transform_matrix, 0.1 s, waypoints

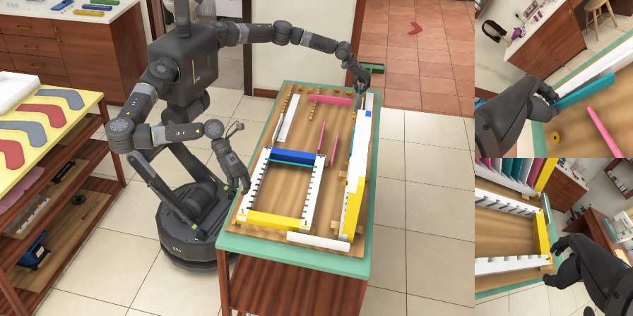R 455 -389 140, 0 0 -100, 93 -37 0, 50, tips 15 14 124, 24 79 126, 6 80 126, -10 40 66, -21 39 59. L 622 552 73, 0 0 -100, -98 -21 -1, 2, tips 15 -37 124, 24 -54 126, 6 -55 125, -10 -41 61, -21 -41 55. Base. Camera 1015 -1367 1171, -39 68 -63, 88 48 -3
right matrix: 0.375 0.927 0.001 0.455 0.927 -0.375 0.000 -0.389 0.001 0.001 -1.000 0.140; gripper: 0.050; thumb: 0.015 0.014 0.124; index: 0.024 0.079 0.126; middle: 0.006 0.080 0.126; ring: -0.010 0.040 0.066; little: -0.021 0.039 0.059
left matrix: 0.215 -0.977 0.005 0.622 -0.977 -0.215 0.003 0.552 -0.002 -0.005 -1.000 0.073; gripper: 0.002; thumb: 0.015 -0.037 0.124; index: 0.024 -0.054 0.126; middle: 0.006 -0.055 0.125; ring: -0.010 -0.041 0.061; little: -0.021 -0.041 0.055
base: 0.000 0.000 0.000

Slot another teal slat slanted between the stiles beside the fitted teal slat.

right matrix: 0.367 0.930 0.003 0.455 0.930 -0.367 0.003 -0.390 0.004 0.002 -1.000 0.140; gripper: 0.051
left matrix: 0.225 -0.974 0.001 0.622 -0.974 -0.225 0.000 0.552 0.001 -0.001 -1.000 0.091; gripper: 0.001; thumb: 0.017 -0.053 0.118; index: 0.022 -0.045 0.123; middle: 0.005 -0.047 0.121; ring: -0.010 -0.041 0.058; little: -0.021 -0.040 0.054
